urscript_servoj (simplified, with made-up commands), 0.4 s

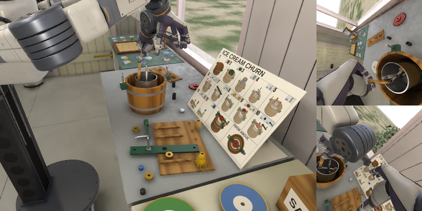R joints 106 48 -89 95 95 -66 12, 600 -171 1112, 0 0 -100, 80 60 0, 96, tips 15 -12 123, 21 106 124, 4 106 125, -13 107 122, -28 104 102. L joints 107 -2 -113 67 105 -114 116, 521 35 1005, -48 9 -88, -40 -91 13, 2, tips 16 -33 125, 16 -57 126, 7 -44 66, -10 -41 59, -21 -41 53. Torso joints 668. Base. Camera 431 -895 1341, 15 83 -53, 98 -18 0
right: servoj([1.8553, 0.8366, -1.5552, 1.6511, 1.6551, -1.1481, 0.2058])
right: rq_move(0)
right: set_thumb([0.015, -0.012, 0.123])
right: set_index([0.021, 0.106, 0.124])
right: set_middle([0.004, 0.106, 0.125])
right: set_ring([-0.013, 0.107, 0.122])
right: set_little([-0.028, 0.104, 0.102])
left: servoj([1.8762, -0.0271, -1.9769, 1.1714, 1.8379, -1.9897, 2.0186])
left: rq_move(250)
left: set_thumb([0.016, -0.033, 0.125])
left: set_index([0.016, -0.057, 0.126])
left: set_middle([0.007, -0.044, 0.066])
left: set_ring([-0.010, -0.041, 0.059])
left: set_little([-0.021, -0.041, 0.053])
set_torso([0.668])
set_base([0.000, 0.000, 0.0000])

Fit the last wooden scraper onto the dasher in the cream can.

right: servoj([1.8556, 0.8386, -1.5548, 1.6533, 1.6553, -1.1482, 0.2059])
left: servoj([1.8008, -0.0118, -2.0150, 0.8748, 1.9899, -2.0050, 1.6824])
left: rq_move(255)
left: set_thumb([0.017, -0.042, 0.123])
left: set_index([0.018, -0.047, 0.124])
left: set_ring([-0.011, -0.042, 0.058])
set_base([0.000, 0.000, -0.0001])
